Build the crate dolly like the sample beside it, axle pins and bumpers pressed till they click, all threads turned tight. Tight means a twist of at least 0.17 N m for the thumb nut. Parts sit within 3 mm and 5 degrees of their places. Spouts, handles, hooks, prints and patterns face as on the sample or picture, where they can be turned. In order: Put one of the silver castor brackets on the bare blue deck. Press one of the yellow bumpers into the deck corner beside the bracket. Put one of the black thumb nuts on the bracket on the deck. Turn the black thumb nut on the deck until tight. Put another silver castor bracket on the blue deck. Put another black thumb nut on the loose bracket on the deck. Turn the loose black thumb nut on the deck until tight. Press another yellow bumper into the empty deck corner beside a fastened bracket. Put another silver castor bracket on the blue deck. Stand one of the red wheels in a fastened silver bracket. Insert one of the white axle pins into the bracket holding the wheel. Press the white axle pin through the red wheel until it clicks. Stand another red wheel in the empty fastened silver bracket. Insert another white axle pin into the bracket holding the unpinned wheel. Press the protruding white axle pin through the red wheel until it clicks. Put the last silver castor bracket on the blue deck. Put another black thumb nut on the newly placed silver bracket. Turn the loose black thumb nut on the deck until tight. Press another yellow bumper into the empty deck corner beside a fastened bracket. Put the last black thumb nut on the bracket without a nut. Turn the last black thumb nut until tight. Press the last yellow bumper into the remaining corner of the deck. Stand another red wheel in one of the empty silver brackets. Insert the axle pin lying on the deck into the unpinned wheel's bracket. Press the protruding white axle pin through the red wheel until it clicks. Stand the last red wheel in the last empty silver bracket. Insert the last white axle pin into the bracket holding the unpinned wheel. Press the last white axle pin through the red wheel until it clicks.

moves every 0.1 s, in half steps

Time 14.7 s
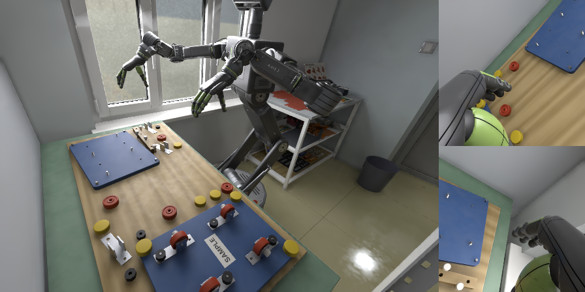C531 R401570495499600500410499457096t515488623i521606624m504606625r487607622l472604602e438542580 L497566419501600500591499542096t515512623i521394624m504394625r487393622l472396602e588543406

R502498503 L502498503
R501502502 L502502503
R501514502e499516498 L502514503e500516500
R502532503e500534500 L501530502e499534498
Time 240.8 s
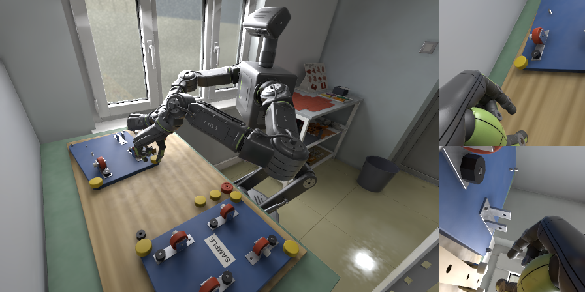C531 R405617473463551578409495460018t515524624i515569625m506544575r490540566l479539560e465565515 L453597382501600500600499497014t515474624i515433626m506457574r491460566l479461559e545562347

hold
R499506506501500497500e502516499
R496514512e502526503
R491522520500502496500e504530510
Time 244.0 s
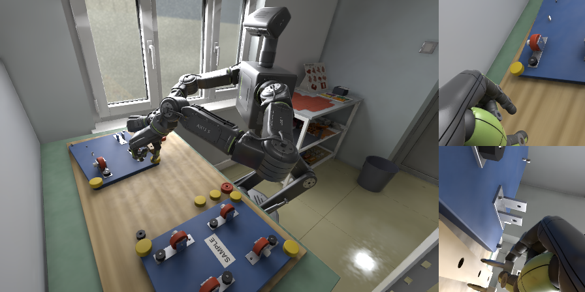C531 R402621480466552578408498461004t515534624i516561625m507544564r491541557l479540552e465571520 L447600386501600508600499499014t515474624i515433626m506457574r491460566l479461559e540565348

R506454499496504500500t501511497m500501498r499501499l500501499 L443530544522492501500
R507456496488508500500 L437534550525492503500e446532523
R510466494484512500500 L434536552525492503500e446530526
R511476491479514501500r500502499l500501499 L432536553525492503500
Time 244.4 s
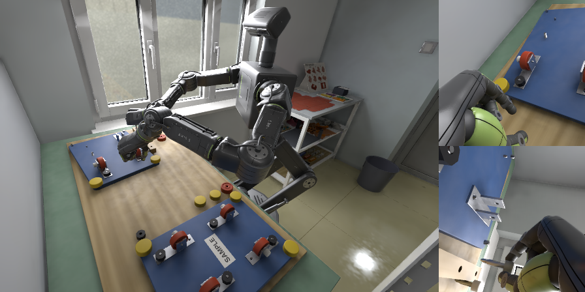C531 R404614478471559575406495467004t515534624i516561625m507545563r490542556l478541551e464567521 L433608398499597526600500505014t515474624i515433626m506457574r491460566l479461559e529572353

R516488488474518500500e500494493 L433536555527492502500
R518494487472520501500 L435538554525490503500
R518498487472520501500 L442534547523492503500
R518500487469520500500 L451528539520494502500
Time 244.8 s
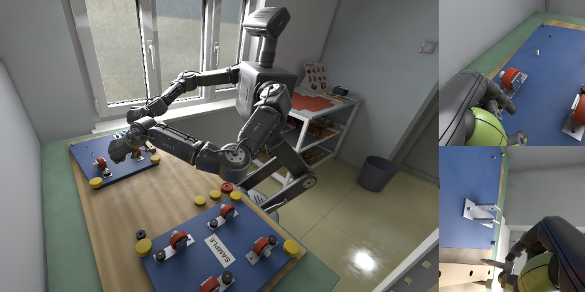C531 R407614474481574564402489483004t515534624i516561625m507545563r490543556l478542551e464567520 L419616409496590543599499511014t515474624i515433626m506457574r491460566l479461559e518580362

R519500489469522500500 L462520530515494502500
R519498489469522500500 L474514523511496503500
R518498487469522500500 L487504513
R519500489472522501500
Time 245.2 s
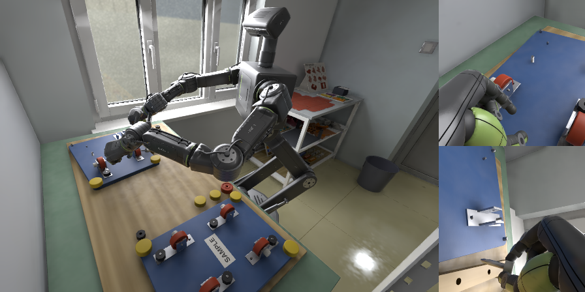C531 R411614471490587548401488502004t515534624i516561625m507545563r490543556l478542551e465569521 L414619413494587550599499513014t515474624i515433626m506457574r491460566l479461559e513584366

R519500489472520501500 L501496502
R519500489469520500500
R519500489469520500500
R519502489469522500500
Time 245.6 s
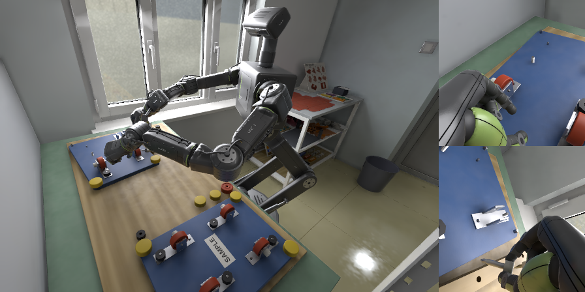C531 R415615467496596528402490520004t515534624i516561625m507545563r490543556l478542551e465573522 L414619413494587549599500513014t515474624i515433626m506457574r491460566l479461559e513584366

R519502489469522500500e502512508
R519500489469520500500
R522500489471520502500
R522504489472522501500
